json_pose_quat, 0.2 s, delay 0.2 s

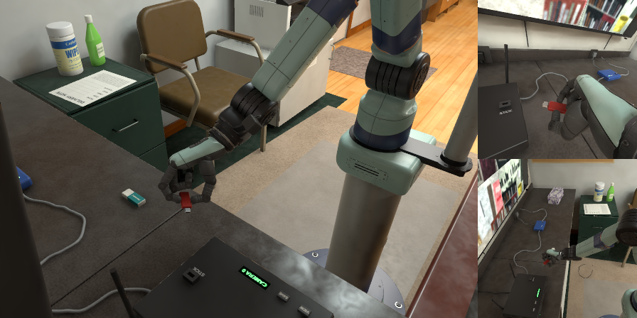R 179 588 103, -22 49 -85, 66 72 24, 8, tips 17 30 106, 18 61 108, 6 45 63, -10 43 56, -22 42 51. Camera -227 920 590, 51 -62 -59, -77 -64 0
{"arm": {"position": [0.179, 0.588, 0.103], "rotation": [0.192, -0.319, -0.906, -0.201], "gripper": 0.008, "thumb": [0.017, 0.030, 0.106], "index": [0.018, 0.061, 0.108], "middle": [0.006, 0.045, 0.063], "ring": [-0.010, 0.043, 0.056], "little": [-0.022, 0.042, 0.051]}}

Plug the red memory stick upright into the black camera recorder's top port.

{"arm": {"position": [0.137, 0.622, 0.151], "rotation": [0.140, -0.270, -0.905, -0.296], "gripper": 0.000, "thumb": [0.017, 0.037, 0.103], "index": [0.020, 0.051, 0.102], "middle": [0.006, 0.044, 0.063], "ring": [-0.011, 0.043, 0.055], "little": [-0.021, 0.041, 0.051]}}
